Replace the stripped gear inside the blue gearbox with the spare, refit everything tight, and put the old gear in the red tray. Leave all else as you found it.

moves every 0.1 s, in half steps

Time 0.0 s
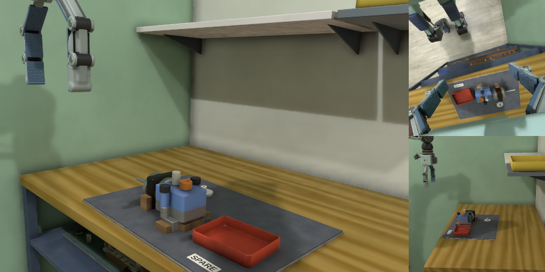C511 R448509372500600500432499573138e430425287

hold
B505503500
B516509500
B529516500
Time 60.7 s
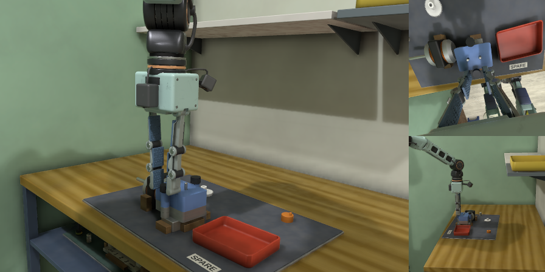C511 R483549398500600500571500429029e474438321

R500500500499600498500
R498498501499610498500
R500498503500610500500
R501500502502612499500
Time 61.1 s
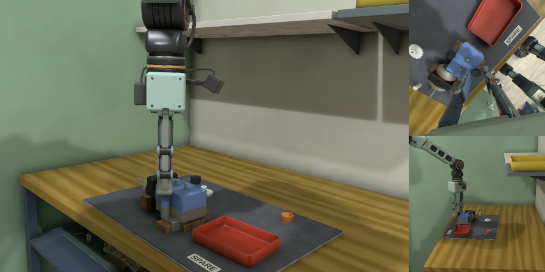C511 R483549398500600500500500400029e467436323

R502500499500610500500
R499500498500610500500
R500500500500612500500
R500500500500612500500
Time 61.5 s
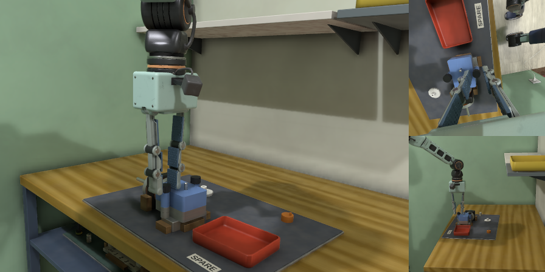C511 R483549398500600500426500433029e462435325

R501498502499612498500
R500500500499610498500
R500500500500612500500
R500500500500612500500
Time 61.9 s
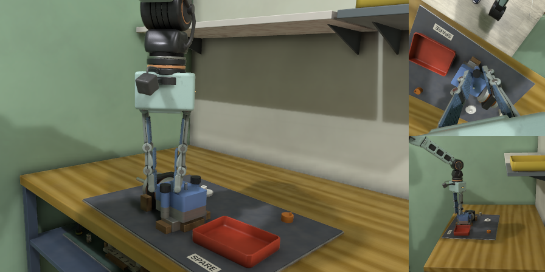C511 R483549398500600500400500510029e458434328

R500500500500612500500
R500500500499610498500
R500500500499610498500
R500500500502612499500
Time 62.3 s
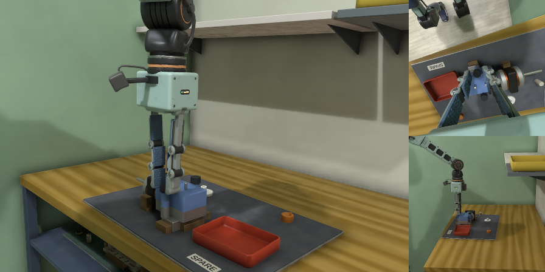C511 R483549398500600499441500581029e454434330

R500500500502610499500
R500498500500612500500
R500500500500614500500
R502500499499610498500
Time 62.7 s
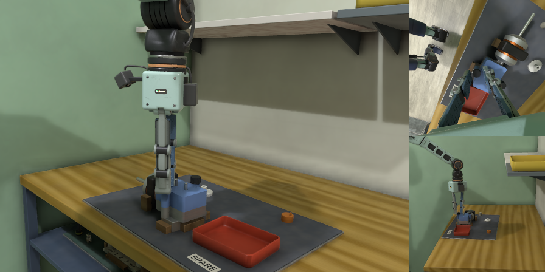C511 R483549398500600500520500598029e450433331

R500500500499612498500
R498500501502612499500
R500500500502612499500
R500498500500612500500e490500504
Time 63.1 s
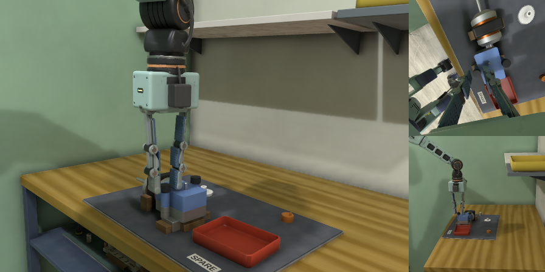C511 R483549398500600500586500551029e447434333

R500500500500586500500
R502500499500542500500
hold
R500500500
